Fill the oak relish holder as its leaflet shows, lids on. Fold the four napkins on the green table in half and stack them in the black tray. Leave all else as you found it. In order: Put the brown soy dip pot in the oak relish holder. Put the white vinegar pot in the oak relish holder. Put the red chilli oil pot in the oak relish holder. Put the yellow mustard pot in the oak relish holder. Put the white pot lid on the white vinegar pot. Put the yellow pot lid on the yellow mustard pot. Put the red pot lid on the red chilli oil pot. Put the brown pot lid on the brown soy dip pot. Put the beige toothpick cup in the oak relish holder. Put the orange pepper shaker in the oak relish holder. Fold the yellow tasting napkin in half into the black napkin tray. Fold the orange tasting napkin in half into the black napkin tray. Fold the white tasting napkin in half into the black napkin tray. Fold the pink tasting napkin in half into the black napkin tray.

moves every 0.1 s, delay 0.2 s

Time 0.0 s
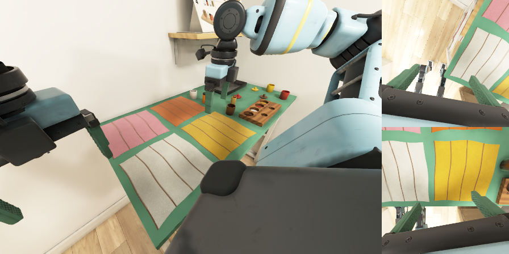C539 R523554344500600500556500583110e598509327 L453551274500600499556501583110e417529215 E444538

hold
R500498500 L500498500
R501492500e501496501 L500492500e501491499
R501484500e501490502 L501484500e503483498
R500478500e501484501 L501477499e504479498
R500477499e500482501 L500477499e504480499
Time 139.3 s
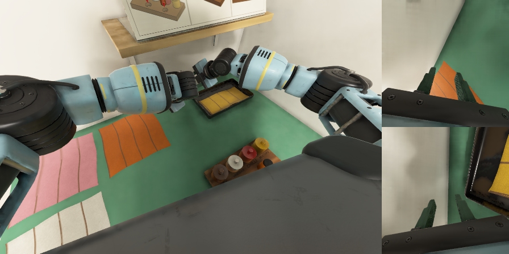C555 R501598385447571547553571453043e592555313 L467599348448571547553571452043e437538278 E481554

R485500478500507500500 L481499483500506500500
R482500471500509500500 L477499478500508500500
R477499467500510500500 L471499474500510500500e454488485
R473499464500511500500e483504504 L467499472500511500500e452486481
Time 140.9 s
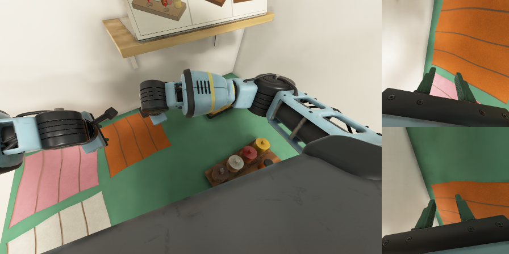C555 R461601334471583547543555429043e554560316 L418602309471583548543555429043e376529239 E481554

R499501498 L499501499
hold
hold
R500502501498500499500 L500502500498500499500
R501505502497500498500 L500504500497500498500
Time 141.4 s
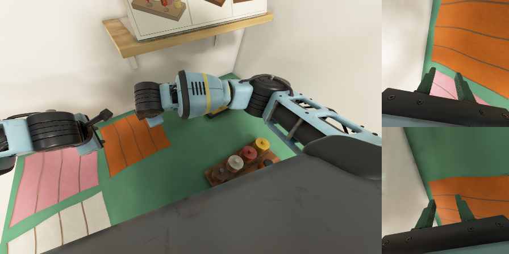C555 R459601333471584547543555428043e552560315 L416603308471584547544555429043e375529238 E481554

R502507502496500497500 L501506500496500497500
R502509502494500496500 L501509499494500496500
R502512502492500495500 L501511498492501495500
R503515503491500495500 L501513498491501495500
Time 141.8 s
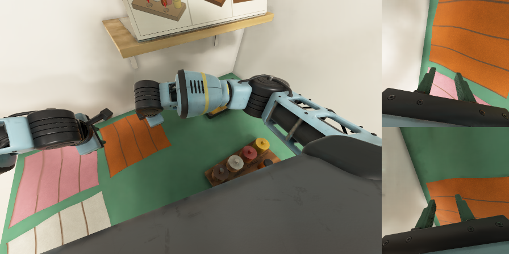C555 R460604334474587542545549426043e551561315 L417605308474587542546549426043e376530238 E481554

R503515503490500495500 L501513498491500494500
R503514503490500494500 L501513497491500494500
R502513502491500494500 L501512497491500494500
R502511501491500494500 L502512498490500494500
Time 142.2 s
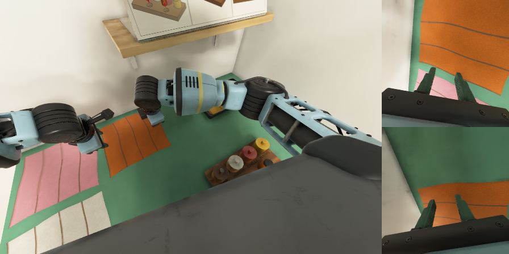C555 R461611335483595527549532419043e548562314 L417611307483594528549533419043e376532239 E481554

R501509500491500494500 L501511499490500494500
R500509500491500494500 L501510499491500494500
R500508500491500494500 L501509498491500494500e503503505
R500507500491500495500e486496496 L501509498491500495500e504503507
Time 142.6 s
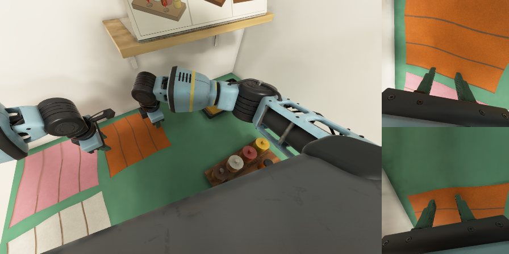C555 R462615335491598515551518416043e542563312 L417616306491598515551518416043e377535242 E481554

R500506501493500496500 L500507500493500496500e504504506
R500505501495500497500 L500507500494500496500
R500506500496500498500 L500506499496500497500
R500505500498500499500 L500505499
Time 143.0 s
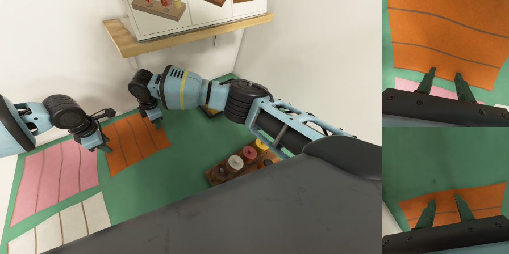C555 R462618335498600502552503415043e536562311 L418620306499600502552502415043e379536244 E481554

R500505500 L500505500
R500504500 L500504500
R500503500 L500503500
R500502500 L500503500
